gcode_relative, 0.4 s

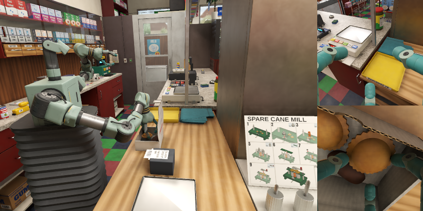R 522 27 46, 17 3 -99, 39 92 9, 62, tips 0 -43 146, 36 22 147, -28 16 145. L 308 433 509, 93 23 -30, 34 -84 42, 74, tips 0 45 146, 39 -22 147, -39 -23 147. Base. Camera 432 -1077 582, 13 94 -30, 99 -15 -4

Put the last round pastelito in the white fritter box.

T1 G91 G1 X-0.2 Y-0.7 Z-12.3 A0.0 B0.0 C0.0 S62.4
T1 M100 (thumb) 0.0 -7.0 1.0
T1 M100 (index) 7.2 7.6 1.5
T1 M100 (middle) -1.1 0.0 -0.1
T2 G91 G1 X0.0 Y0.0 Z0.0 A0.0 B0.0 C0.0 S74.8
